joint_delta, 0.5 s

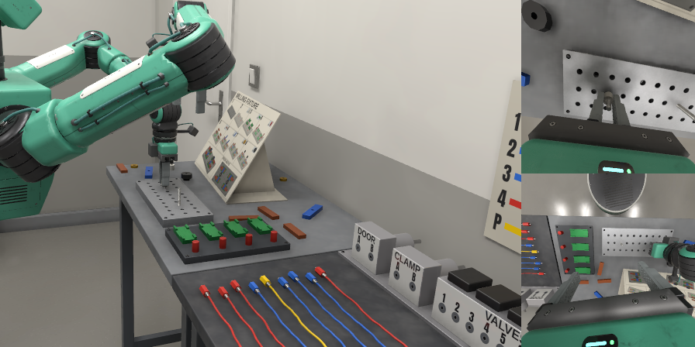R joints 131 42 -99 109 -56 97 -113, 471 -171 311, 0 0 -100, 0 100 0, 110. L joints 112 20 -116 108 105 -67 68, 511 37 47, 0 0 -100, -20 -98 0, 16. Torso joints 600. Base. Camera -182 -1364 549, 57 77 -29, 81 -58 6

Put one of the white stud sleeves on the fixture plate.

R500500500499500500499500 L490498495499489506503491 B500500500
